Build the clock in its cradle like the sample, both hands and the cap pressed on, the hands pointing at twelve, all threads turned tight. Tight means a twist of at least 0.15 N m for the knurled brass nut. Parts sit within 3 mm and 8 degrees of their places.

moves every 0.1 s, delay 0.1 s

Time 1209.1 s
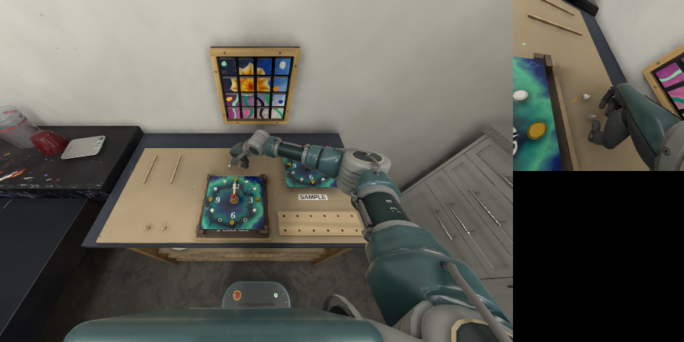C554 R478657375500600500429500570014t517526607i517568608m506543575r490540566l479539560e561587311 E500554

hold
hold
R499500497t500502499i500498499
R499502495t500504498i500496498m500500498r500500499l500500499
R499503494t500501500i500499500m500500499r499500500l501500500
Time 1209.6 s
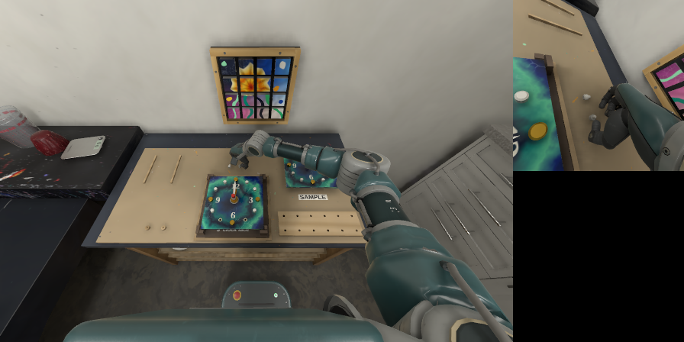C554 R478657374500600500429500570014t517526606i517568608m506543575r490540566l479539560e561587311 E500554

R499504495t500503499i500497499m500500498r500500499l500500499
R500505497t500499501i500501501m500500501r500500501l500500501
R500506499
R499505499i500501501
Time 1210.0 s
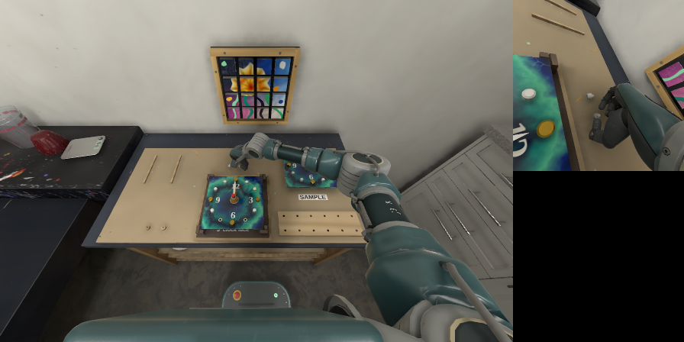C554 R478659373500600500429500570010t517529606i518565607m506543573r490540565l479539559e561588311 E500554

R498505499
R499504499
R499503499
R499502499
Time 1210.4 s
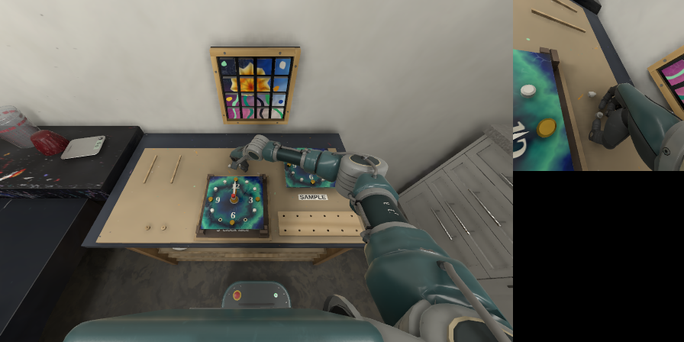C554 R478662373500600500429500570012t517528606i518566608m506543574r490540566l478539560e560589310 E500554

R499502499
R499502499
R499502499
R499502498
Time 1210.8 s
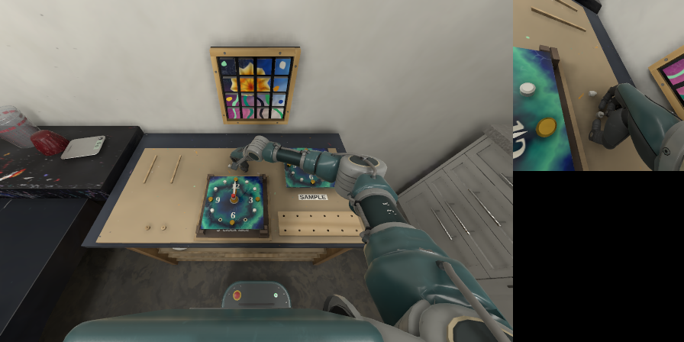C554 R478662373500600500429500570012t517528606i518566608m506543574r490540566l478539560e560589310 E500554

hold
R499501499
R500501499
R499502499
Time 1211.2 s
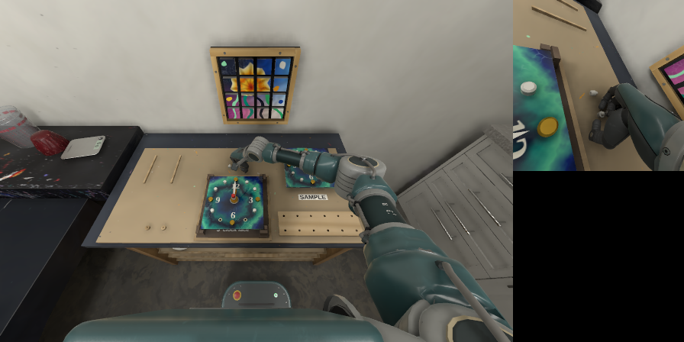C554 R478663373500600500429500570012t517528606i518566608m506543574r490540566l478539560e560590310 E500554

hold
R499501499
R499501499
R499502499
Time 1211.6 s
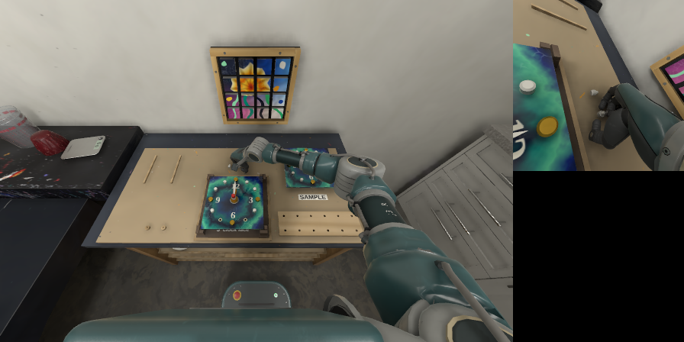C554 R478664373500600500429500570012t517528606i518566608m506543574r490540566l478539560e560590310 E500554

hold
R499499498
hold
Ri499501500
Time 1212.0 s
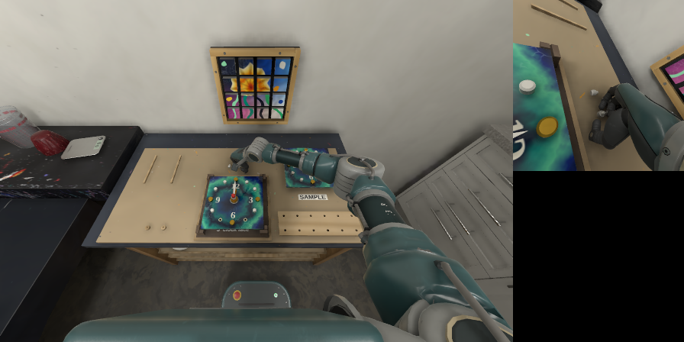C554 R477664373500600500429500570012t517528606i518566607m506543574r490540566l478539560e559590310 E500554

R500500499
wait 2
R499499499
Ri500500501
R499498501
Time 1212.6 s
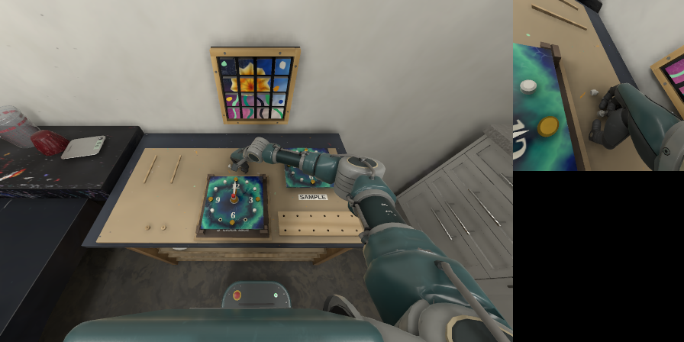C554 R478664373500600500429500570012t517528606i517566608m506543574r490540566l478539560e560590310 E500554

R500499502
R500500502
hold
hold
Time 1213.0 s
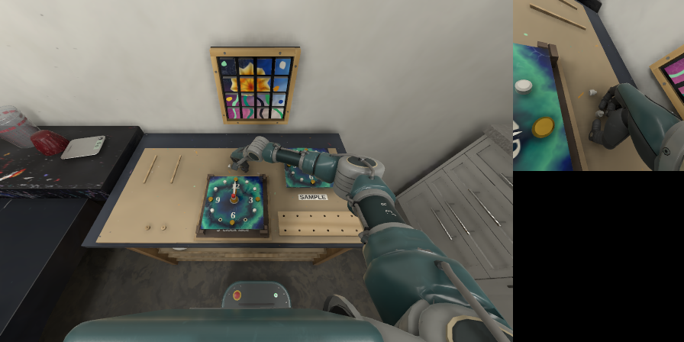C554 R478664374500600500429500570012t517528606i517566608m506543574r490540566l478539560e559590310 E500554

Ri500500499
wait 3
Rt500505500i500496501
R498499498
Ri500495500
Ri501495500
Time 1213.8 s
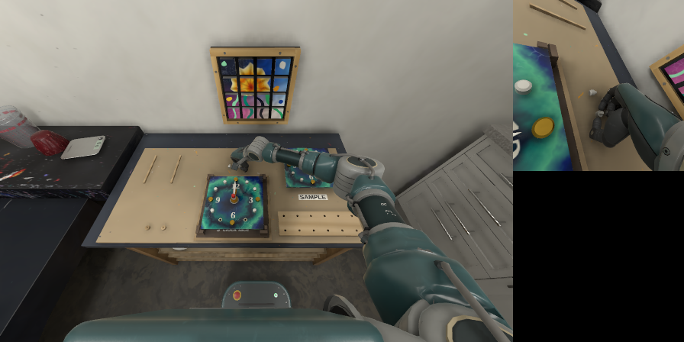C554 R477664374500600500429500570006t517532606i518562608m506543574r490540566l478539560e559590310 E500554

R499500499i501495500
Rt501502500i501495500
Rt500503500i500495500
Rt500500499i500498499l500500499
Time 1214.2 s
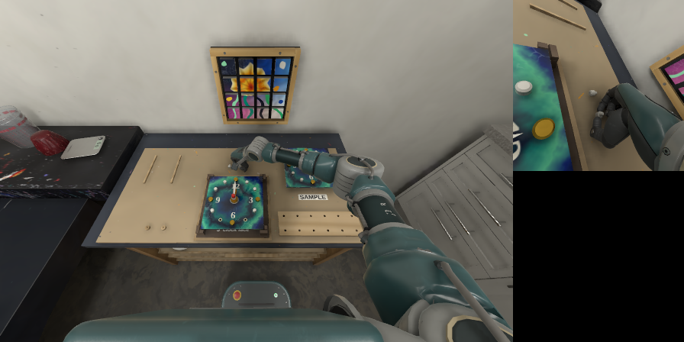C554 R477664374500600500429500570002t517533607i519558609m506543574r490540566l478539560e559590310 E500554

Rt501503497i501496497m500500498r500500498l500500498
Rt501506496i501494496m500500497r500500497l501500497
Rm500500497r500500497
Rt500507498i501493497m500500497r500500497l501501497
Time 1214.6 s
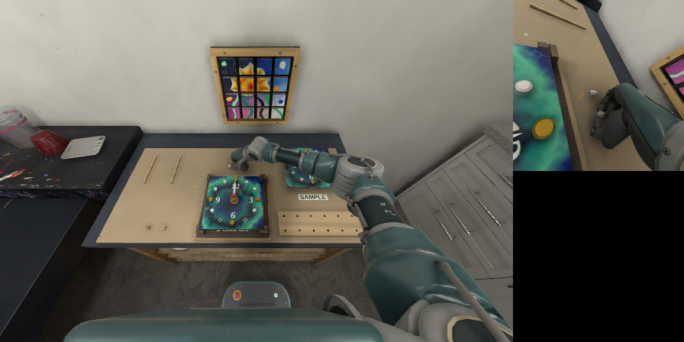C554 R477664374500600500429500570001t518534605i518557608m506543572r490540564l479539558e559590310 E500554

Rm500500497r500500497
Rm500500497r500500497l500500498
Rm500500497r500500497l500500498
R499498499
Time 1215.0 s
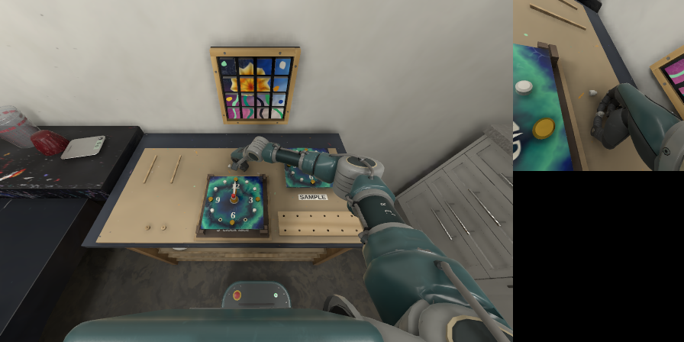C554 R477664374500600500429500570001t517534606i518557608m507543567r490540560l479540554e559590310 E500554

R499497499m500500497r500501497l500501498
R499494499
R500492499
R500488499i502492496m500501498r499501499l500501499
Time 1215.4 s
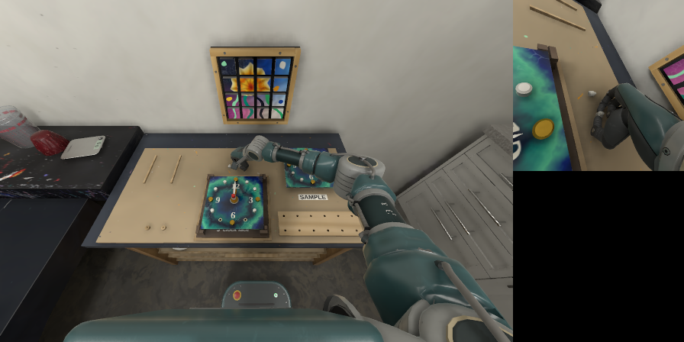C554 R478662374500600500429500570001t517534606i518557608m507543565r490541557l479541552e560589310 E500554

R499486498
R498483499
R499481499m500501499r500501499
R499476499
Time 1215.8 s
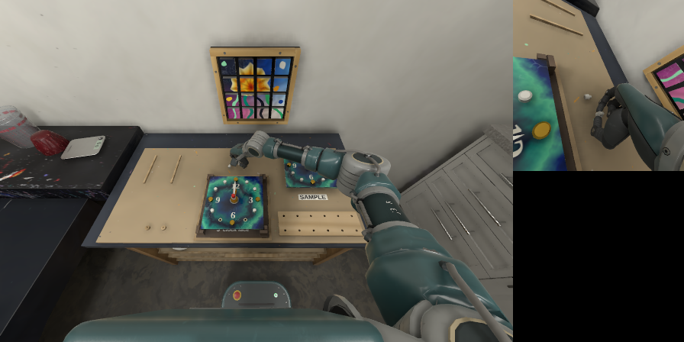C554 R477655374500600500429500570001t517534606i520557608m507545563r490542557l478542552e561587311 E500554

R500472499
R499467499
R499466498e505482505
R499469499e505482504
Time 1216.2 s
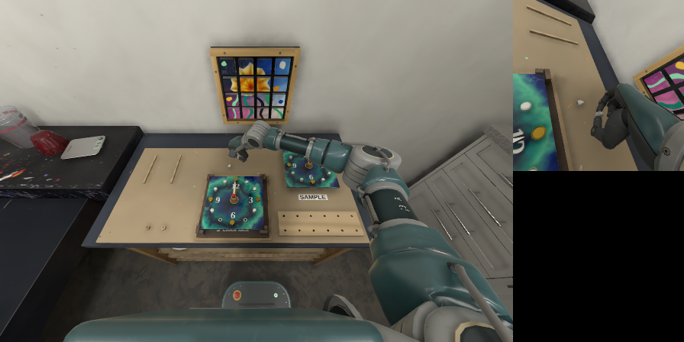C554 R478643374500600500429500570001t517534606i520557608m507545562r490542556l478542551e564581312 E500554

R499474499
R499481498499500500500
R499486499
R499493499
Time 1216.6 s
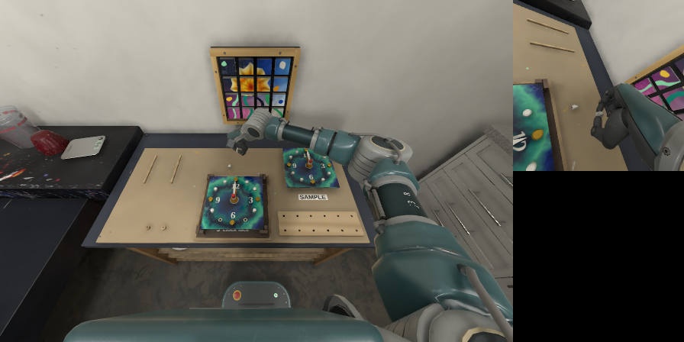C554 R478635374500600500429500570001t517534606i520557608m507545562r490542556l478542551e565577313 E500554

hold
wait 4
B499500500
B491503500
B476507500
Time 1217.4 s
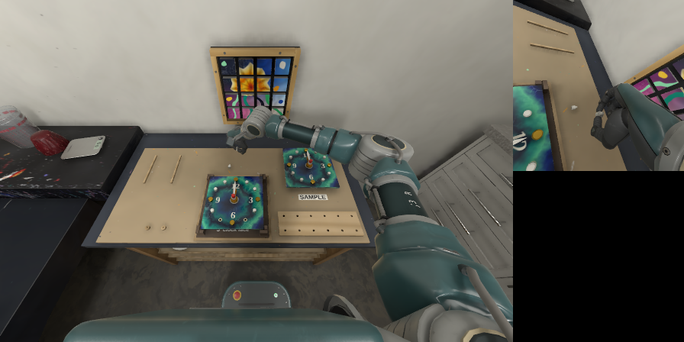C554 R477634373500600499429500570001t517534606i520557608m507545562r490542556l478542551e565576313 E500554

B460511500
R498496494501500500500 B451513501
R499497496 B451513501
B459511500
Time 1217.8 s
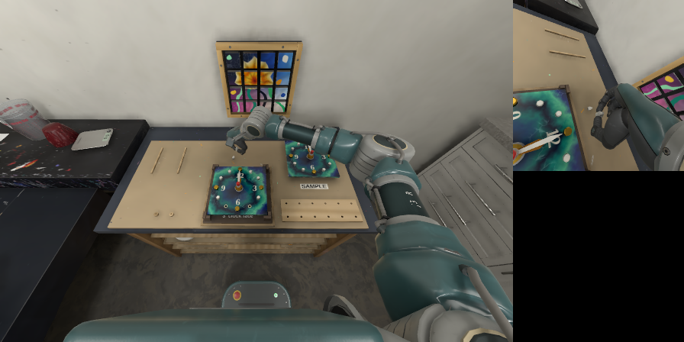C554 R477633373500600500429500570001t517534606i520557608m507545562r490542556l478542551e567576316 E500554

B474507500
hold
Rt502506497i500492495r500501500l500500499
hold
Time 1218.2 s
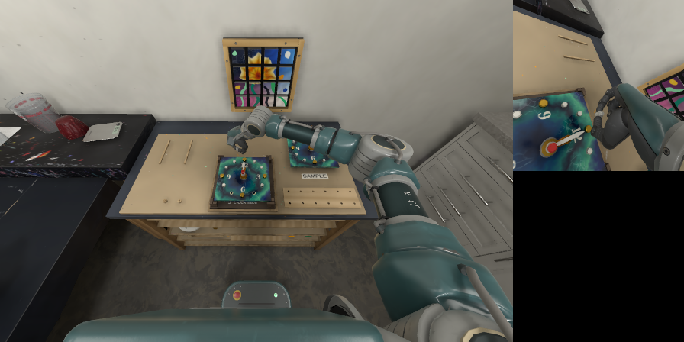C554 R478634375500600500429500570001t517534606i520557608m507545562r490542556l478542551e566576315 E500554

hold
hold
hold
hold
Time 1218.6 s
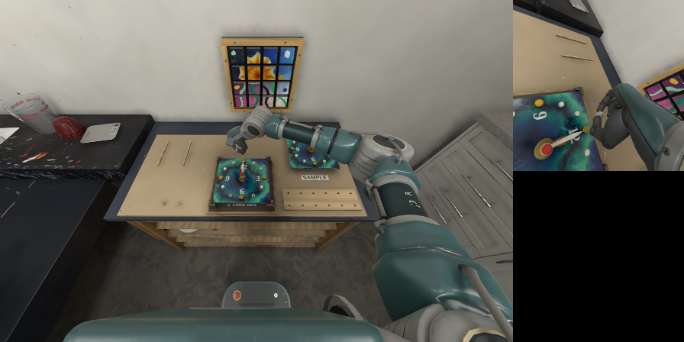C554 R477634374500600500429500570001t518534606i518556608m507545562r490543556l478542551e566576313 E500554

hold
hold
hold
R509501493503499498500
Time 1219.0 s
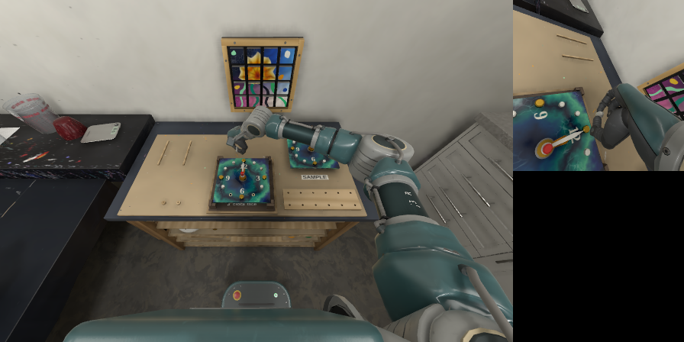C554 R478634374500600500429500570001t518534606i518556608m507545562r490543556l478542551e566576313 E500554

R520503486506498495500
R532504481508497493500
R536505478509496492500
R540507476511496491500
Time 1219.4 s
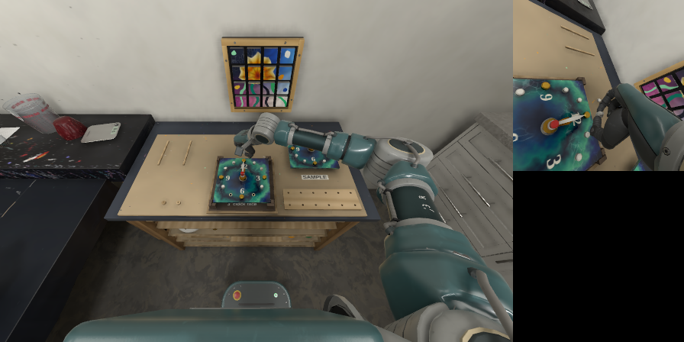C554 R487635369506599509427499568001t518534606i518556608m507545562r490543556l478542551e573576310 E500554

R542508474512495491500
R544507474512495490500e538497474
R545507474511495490500
R545507474512495490500
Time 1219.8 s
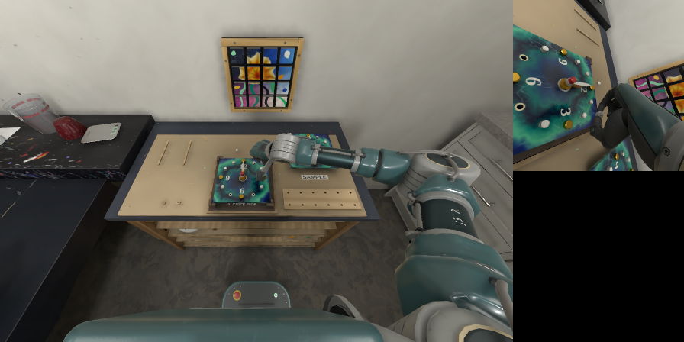C554 R508638359519594528421497562001t518534606i518556608m507545562r490543556l478542551e593576298 E500554

R545509473512495490500
R545508473512496490500
R544508474512496490500
R542508475512495489500t500506498
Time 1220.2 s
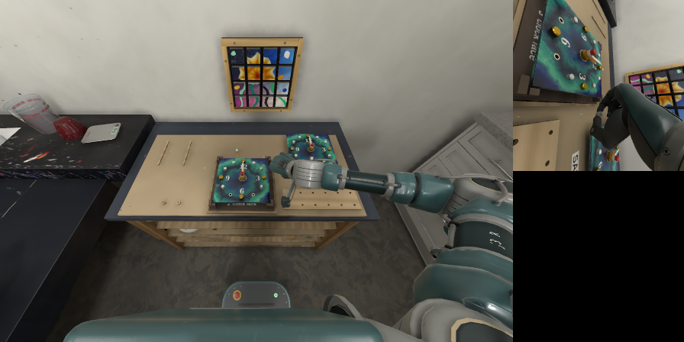C554 R525641350528586543418498557001t518534606i518556608m507545562r490543556l478542551e603576286 E500554

R537508476513495489500e522496464
R524508481514497490500
R510507485515498490500
R501507488516498490500
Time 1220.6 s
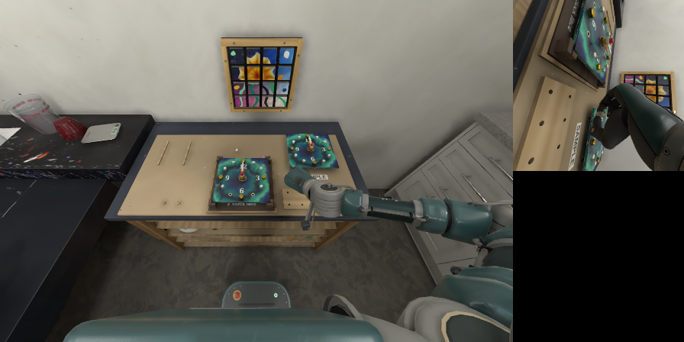C554 R538644342537569562414500552002t518534606i518556608m507545562r490543556l478542551e612577271 E500554

R498507489517498490500
R498507489517498490500
R499507489516499490500
R499507489516499491500
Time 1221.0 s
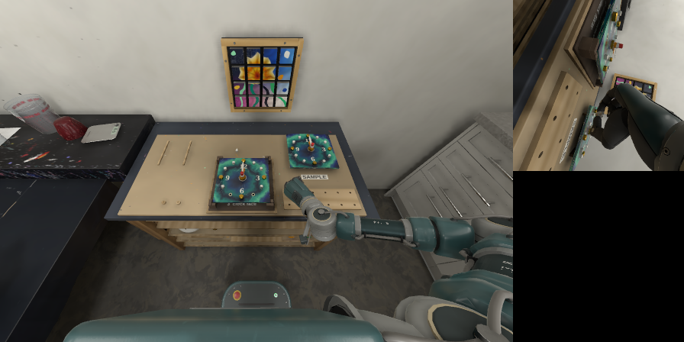C554 R538646339543550575413500549002t518534606i518556608m507545562r490543556l478542551e611583269 E500554

R499507489516498491500
R499506490515498491500
R499506491514498492500
R499509493511499494500
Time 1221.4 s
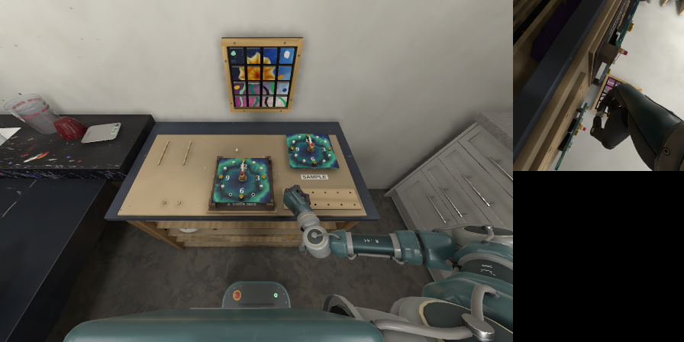C554 R539648335546527585412500548002t518534606i518556608m507545562r490543556l478542551e609591267 E500554

R499513495507499496500e493510503
R499514498503500498500
R499512500501500499500
R499508499
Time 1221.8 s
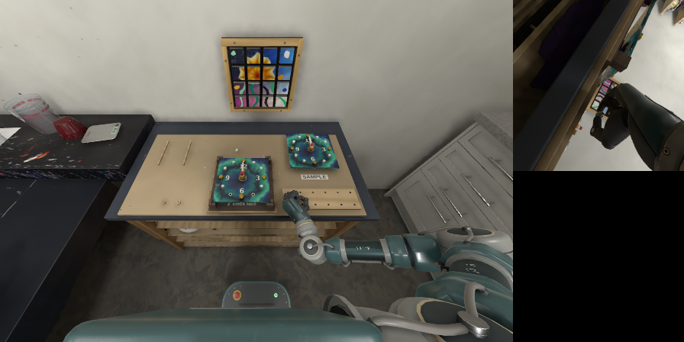C554 R539653334546517587412500547002t518534606i518556608m507545562r490543556l478542551e605596268 E500554

hold
hold
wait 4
R500499500
Rt499506498i502492495
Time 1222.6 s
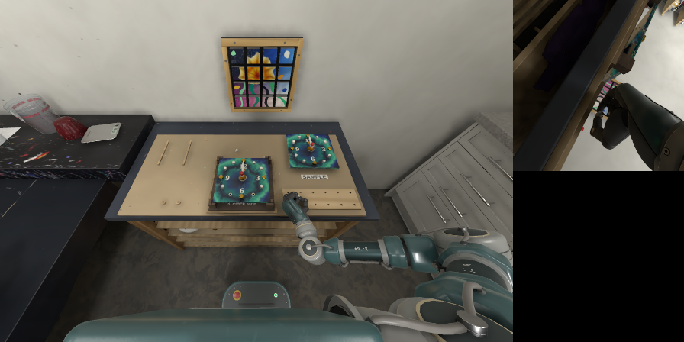C554 R539654334546518587411500546002t518534606i518556608m507545562r490543556l478542551e605596268 E500554

hold
R499500500
hold
hold
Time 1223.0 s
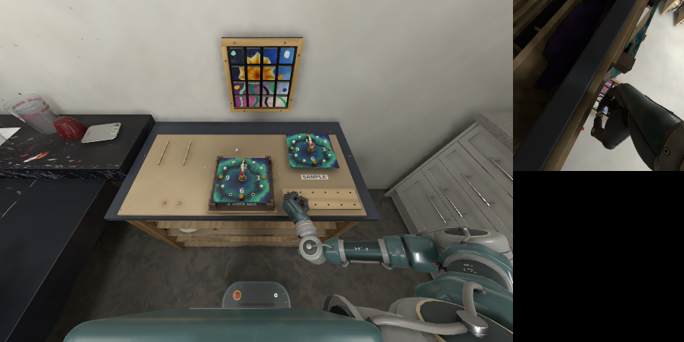C554 R539654334546518587411500547002t516534606i519556608m507545562r490543556l478542551e605596268 E500554

R499501499
R499503499
R499505499
R499505499
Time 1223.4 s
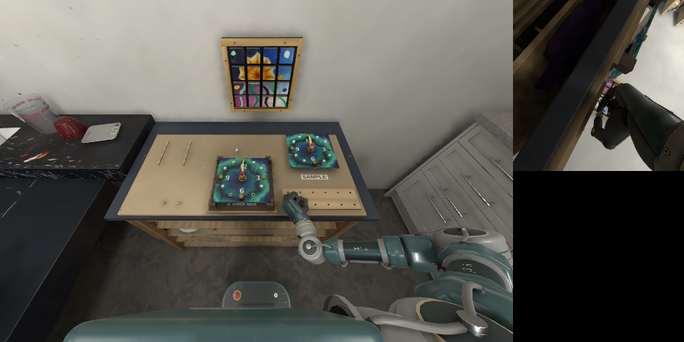C554 R539655334546518587411500546002t516534606i519556608m507545562r490543556l478542551e605597268 E500554

R499504499
R499503499
R499503499
R499503499
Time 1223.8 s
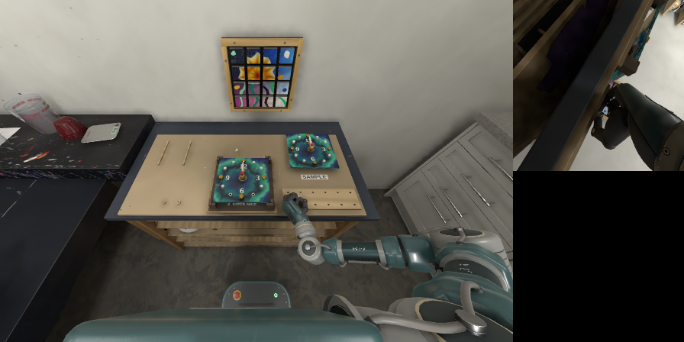C554 R539657334546518587411500547002t516534606i519556608m507545562r490543556l478542551e604598268 E500554

R499502499
R499502499
hold
R499501499
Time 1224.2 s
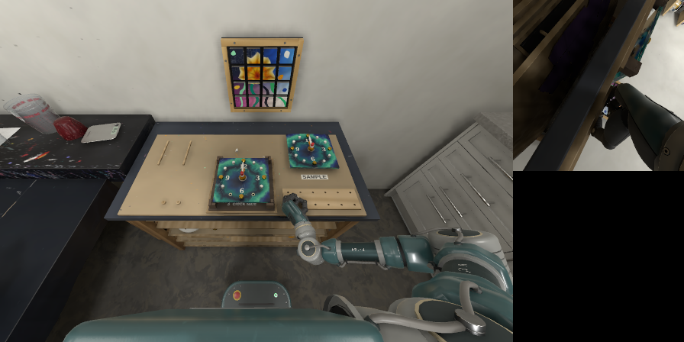C554 R539658334546518587411500547002t516534606i519556608m507545562r490543556l478542551e604598268 E500554

R499501499t502506498
R499502499
hold
R499499499
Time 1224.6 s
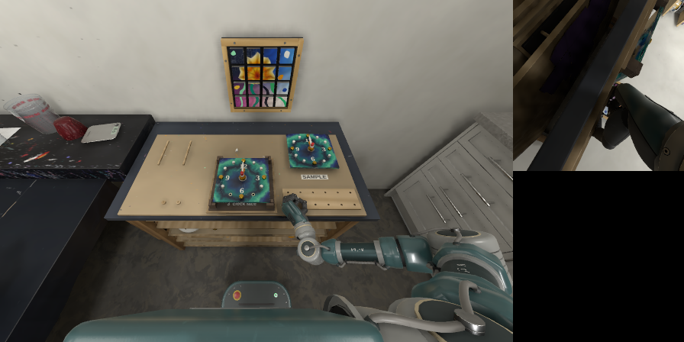C554 R539658334546518587411500547002t517534606i519556608m507545562r490543556l478542551e604599268 E500554

hold
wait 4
Ri501493496
R499500500t500503499i500497498
Rt500499500i500501500
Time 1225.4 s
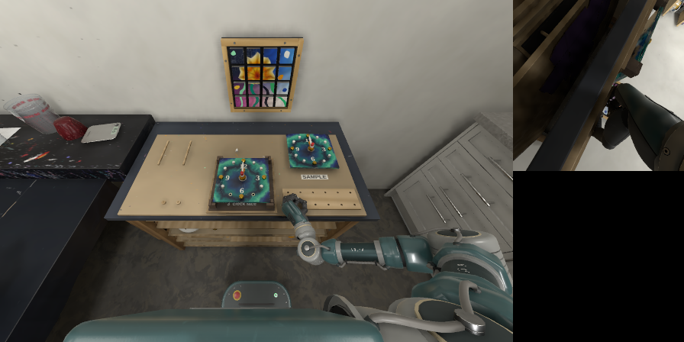C554 R539658334546518587411500546002t517534606i519557608m507545562r490543556l478542551e604599268 E500554

hold
Rt500498500i500501500
Rt500497500i500502499
Rt500496500i500504500
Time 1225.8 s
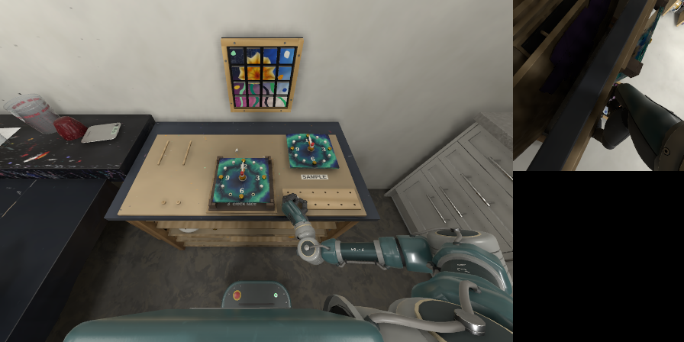C554 R538658334546518587411500546005t517531607i519558608m507545562r490543556l478542551e604599268 E500554

Rt500492501i499511499m500499505r500498503l501499503
Rt500495500i498512499m500498507r500497504l500499503
Rt500498499i498510499m500498507r500498507l501498506
Rt500501499i499502500m500500506l500499503
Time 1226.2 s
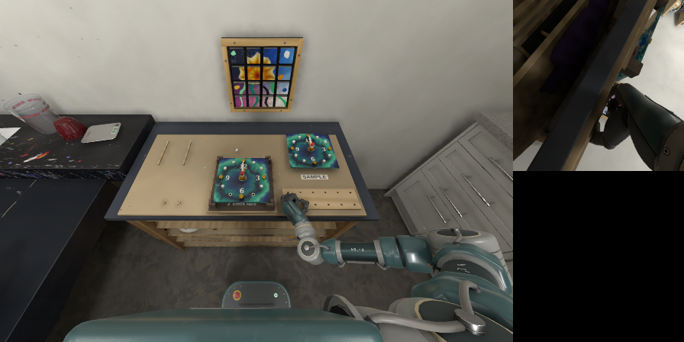C554 R538658334546518587411500546017t517525607i518570607m507543568r490541560l478540553e604599268 E500554

Ri500497501m500500505r500500504
Rl500500502
Rr500500502
hold
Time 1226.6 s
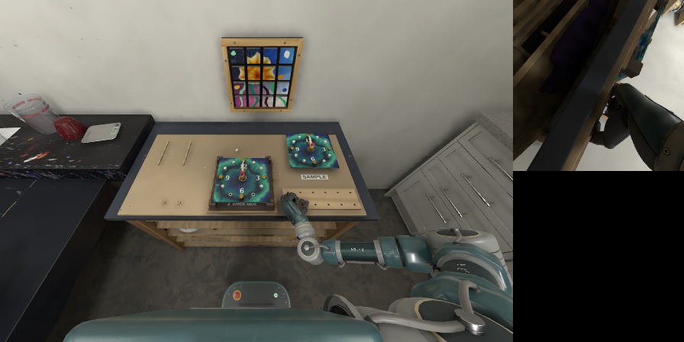C554 R538658334546518587411500546015t517526606i517568608m507543574r490540565l478539558e604599268 E500554

Rl501500502
hold
R500499499
R500498499
R499496499
R499493499
